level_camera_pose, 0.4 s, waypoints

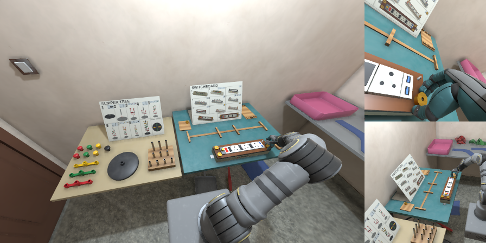R 531 631 437, 0 100 -1, 39 1 92, 27, tips 12 19 105, 20 59 105, 5 59 106. Base. Head -10 44. Camera 695, 0 69 72, 100 0 0
R633658359500600499539501592027t500500500i500500500m500500500 B500500500 E500500

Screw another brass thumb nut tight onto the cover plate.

R633657359500600500483500599027t500499500
